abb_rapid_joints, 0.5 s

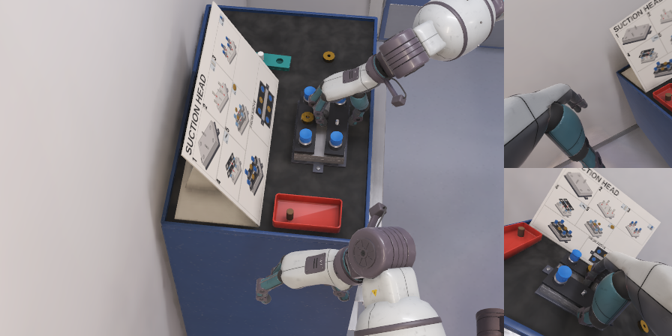R joints 10 99 44 128 79 -73 50, 622 -382 1014, 3 -1 -100, 100 -5 3, 46, tips 22 24 153, 34 92 155, 9 90 153. L joints 146 46 -74 116 80 -97 67, 682 124 1140, 0 0 -100, -100 0 0, 119, tips 22 14 152, 30 -130 154, 6 -130 154. Torso joints 269. Base. Camera 709 729 2489, 6 -54 -84, -100 -8 -2
T_ROB_R: MoveAbsJ [10.5,99.4,44.5,128.5,78.5,-73.3,50.4], vmax, fine, tool0;
T_ROB_R: g_MoveTo 46.4;
T_ROB_R: Set_thumb [21.7,23.8,153.3];
T_ROB_R: Set_index [33.8,91.5,155.0];
T_ROB_R: Set_middle [8.6,89.7,153.4];
T_ROB_L: MoveAbsJ [145.5,46.5,-74.4,115.8,79.8,-97.3,67.0], vmax, fine, tool0;
T_ROB_L: g_MoveTo 119.0;
T_ROB_L: Set_thumb [21.5,13.6,151.9];
T_ROB_L: Set_index [29.9,-129.6,153.6];
T_ROB_L: Set_middle [5.8,-130.1,154.5];
Set_torso [268.9];
Set_base [0.0,0.0,0.0];

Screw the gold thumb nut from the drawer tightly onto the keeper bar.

T_ROB_R: MoveAbsJ [15.0,99.8,46.4,122.9,84.8,-77.1,43.8], vmax, fine, tool0;
T_ROB_R: g_MoveTo 39.4;
T_ROB_R: Set_thumb [21.8,28.8,153.4];
T_ROB_R: Set_index [33.8,84.6,155.0];
T_ROB_R: Set_middle [8.7,94.0,154.8];
T_ROB_L: MoveAbsJ [145.6,46.3,-74.5,115.7,79.7,-97.4,67.1], vmax, fine, tool0;
Set_base [0.0,-0.1,0.0];
